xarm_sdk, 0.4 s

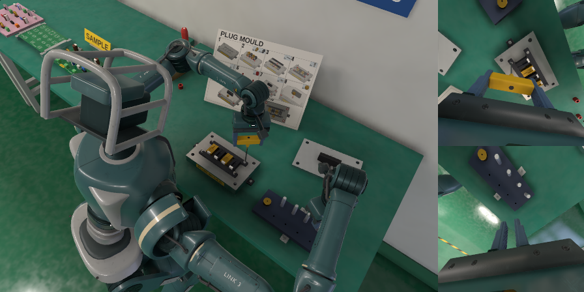R 381 -401 182, -1 0 -100, 97 -24 -1, 16. L 406 -65 158, 0 0 -100, -85 52 0, 75. Base. Camera -48 -517 944, 37 49 -79, 82 -57 2
right.set_servo_cartesian([381.2, -401.1, 182.1, -179.6, 0.3, 76.0])
right.set_gripper_position(123)
left.set_servo_cartesian([405.7, -65.2, 158.3, 179.9, -0.3, -121.6])
left.set_gripper_position(583)
base.move(0.0, 0.0, 0.0)

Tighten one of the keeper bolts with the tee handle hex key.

right.set_servo_cartesian([381.3, -400.9, 182.4, -179.6, 0.3, 76.0])
left.set_servo_cartesian([403.0, -65.5, 158.4, 179.5, -0.1, -74.0])
left.set_gripper_position(509)
